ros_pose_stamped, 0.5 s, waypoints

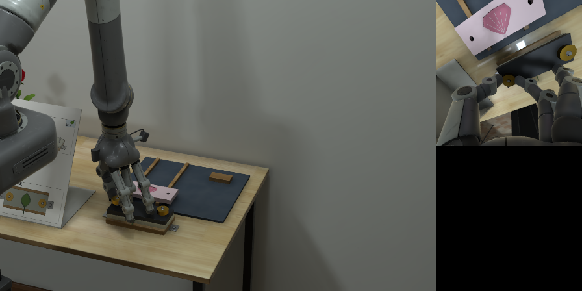R 431 -15 827, 0 0 -100, -34 -94 0, 23, tips 0 -25 175, 30 95 176, 0 21 178, -30 95 176. Camera -827 -979 1801, 78 42 -47, 48 -88 2
pose: {position: {x: 0.4308, y: -0.0154, z: 0.8265}, orientation: {x: -0.985, y: 0.171, z: 0.001, w: 0.002}}
gripper: {position: 0.0228}
thumb: {thumb_x: 0.0000, thumb_y: -0.0249, thumb_z: 0.1752}
index: {index_x: 0.0303, index_y: 0.0951, index_z: 0.1760}
middle: {middle_x: 0.0000, middle_y: 0.0211, middle_z: 0.1775}
ring: {ring_x: -0.0303, ring_y: 0.0950, ring_z: 0.1759}

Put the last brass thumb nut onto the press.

pose: {position: {x: 0.4294, y: -0.0147, z: 0.8243}, orientation: {x: -0.873, y: 0.488, z: 0.001, w: 0.002}}
gripper: {position: 0.0079}
thumb: {thumb_x: 0.0000, thumb_y: -0.0164, thumb_z: 0.1724}
index: {index_x: 0.0303, index_y: 0.0947, index_z: 0.1762}
middle: {middle_x: 0.0000, middle_y: 0.0083, middle_z: 0.1730}
ring: {ring_x: -0.0303, ring_y: 0.0946, ring_z: 0.1761}
